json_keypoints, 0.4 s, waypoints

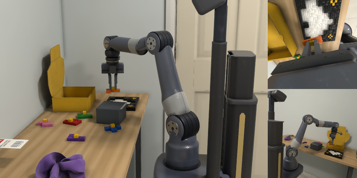R 414 -323 113, 0 1 -100, -98 -18 0, 15. Base. Camera 75 1483 585, 12 -96 -26, -99 -13 -1
{"arm": {"points": [413.5, -323.7, 233.1, 430.8, -319.8, 113.2, 396.7, -326.2, 113.1]}, "base": [0.0, 0.0, 0.000]}

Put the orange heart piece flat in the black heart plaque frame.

{"arm": {"points": [415.3, -350.5, 183.1, 425.3, -350.9, 63.1, 405.3, -351.2, 63.1]}, "base": [0.2, -0.1, 0.001]}
